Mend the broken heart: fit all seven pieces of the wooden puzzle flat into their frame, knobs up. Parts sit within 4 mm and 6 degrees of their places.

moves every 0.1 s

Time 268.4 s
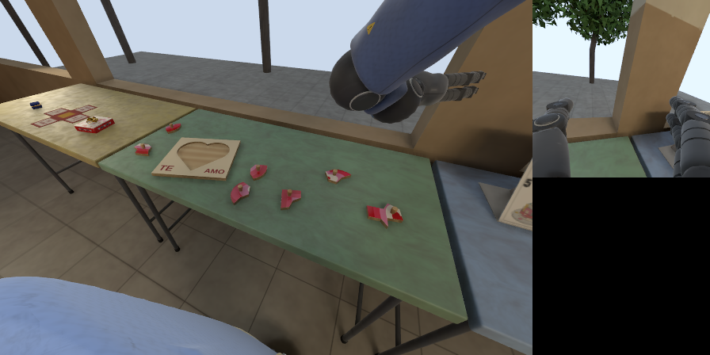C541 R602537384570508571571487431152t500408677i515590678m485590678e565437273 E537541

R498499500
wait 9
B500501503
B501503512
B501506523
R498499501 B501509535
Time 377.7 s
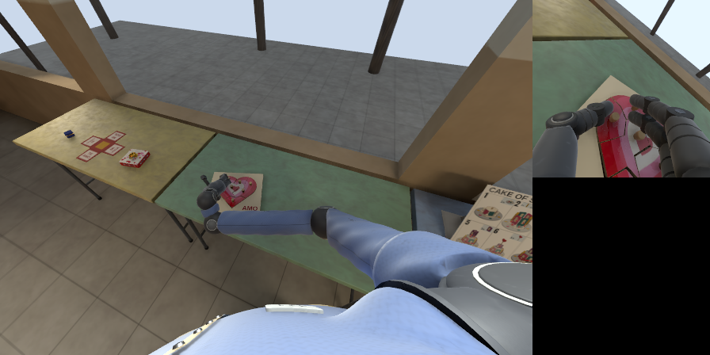C550 R436702411495557582588464531025t500476677i515523678m485523678e553661332 E490550

Re492521470
R500499498e491521470
Re490520469
Re488520468
Re487518468
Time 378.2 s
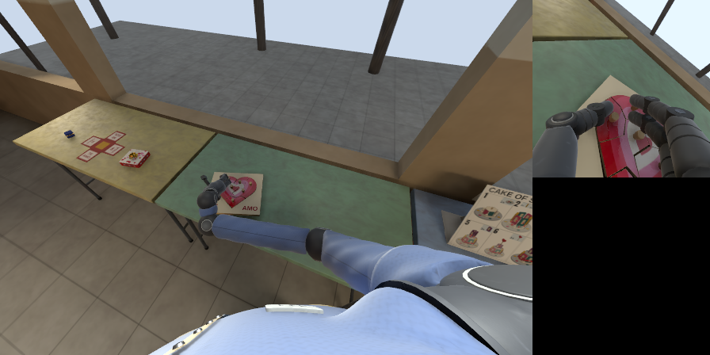C550 R437702411495557582588464531025t500476677i515523678m485523678e548672316 E490550

Re486517467
Re485516467
Re484515467
Re482513466
Re481512466
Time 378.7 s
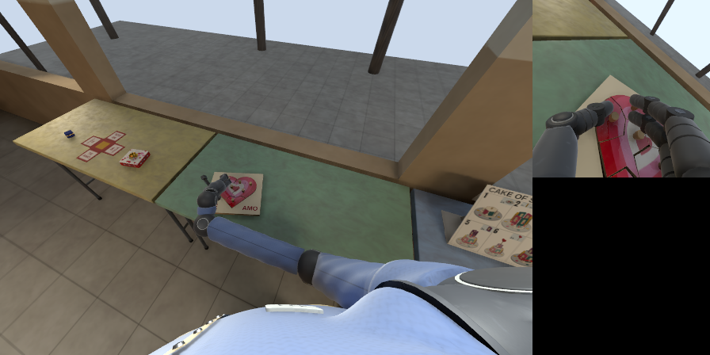C550 R437702411495557582588464531025t500476677i515523678m485523678e540680299 E490550

R499499498e480510466
Re479509466
R503492494t500491500i500509500m500509500e486507472
R508481485t500483500i500517500m500517500
R516473475501499500500t500483500i500517500m500517500
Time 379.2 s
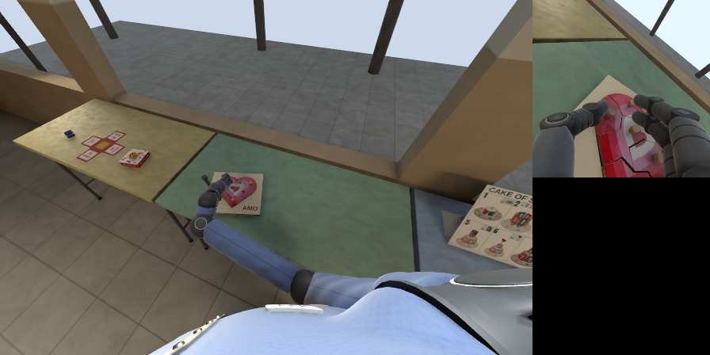C550 R439697408495557582588464531045t500465677i515533678m485533678e533685284 E490550

R522471466501498501500m500511500e513509473
R527475459501498501500t500496500e512511458
R529480456501499501500
R529487456501499500500
R528494456501498500500e532508469
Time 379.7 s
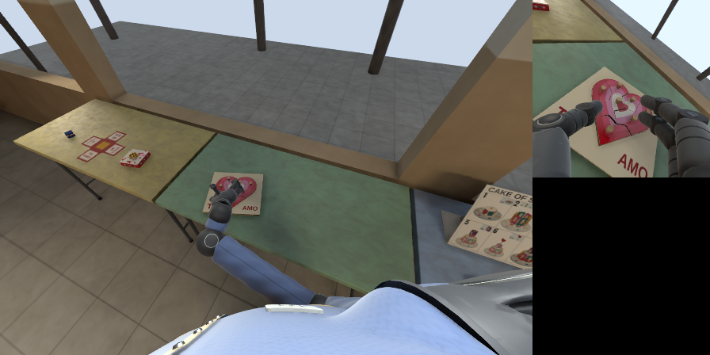C550 R454687386490556582587465534060t500458677i515541678m485540678e542690266 E490550

R528498456501498501500e537506469
R529500456501499501500e539504468
R527500457501499501500e538502468
R525500459501498501500e537501470
R522500464e530499467
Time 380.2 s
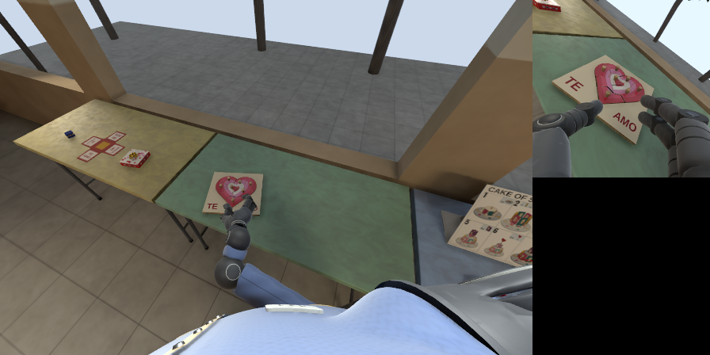C550 R468686365486554583587467537060t500458677i515541678m485540678e561692249 E490550

R518500472500499500500e518498460
R512500479500499500500e508497461
R508500486e503498469
R504499492e501499481
Re501500492
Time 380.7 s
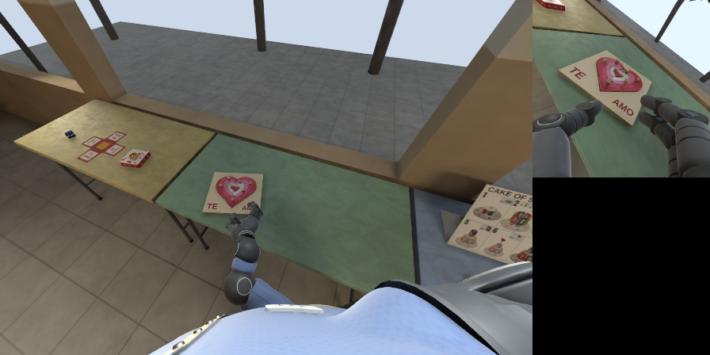C550 R473687357484555582586467538060t500458677i515541678m485540678e566691232 E490550

hold
hold
hold
hold
hold
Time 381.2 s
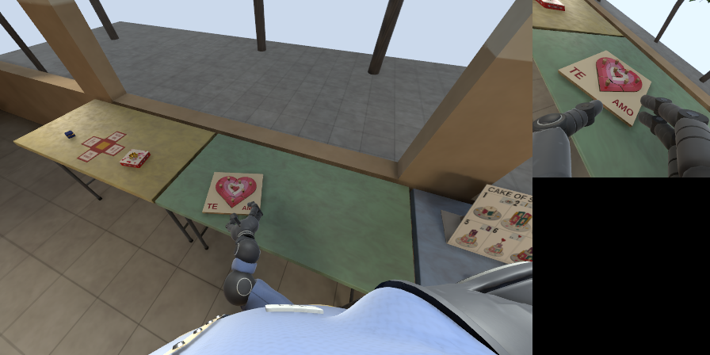C550 R473687357485554582586467538060t500458677i515541678m485540678e566691231 E490550

hold
hold
hold
hold
hold
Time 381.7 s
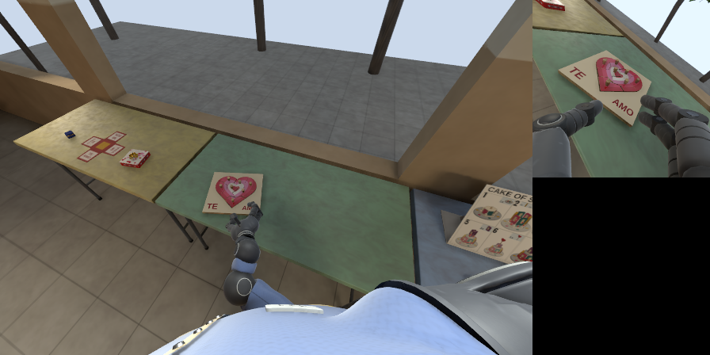C550 R473687357485554582586467538060t500458677i515541678m485540678e566691231 E490550

done
